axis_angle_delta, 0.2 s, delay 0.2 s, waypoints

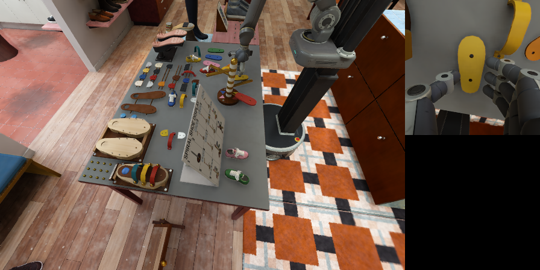R 443 -35 64, 0 0 -100, 14 -99 0, 44, tips 0 -35 176, 30 32 178, 0 32 178, -30 33 178. Base. Camera 616 1067 858, 6 -54 -84, -100 -8 -1

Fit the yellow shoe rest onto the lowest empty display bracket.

position: 0.0 -0.1 -2.7; rotation: -0.45 -0.80 0.40 0.7; gripper: 4.5; thumb: 0.0 -0.1 0.0; index: 0.0 0.0 0.0; middle: 0.0 0.0 0.0; ring: 0.0 0.0 0.0
base: 0.0 0.0 0.0
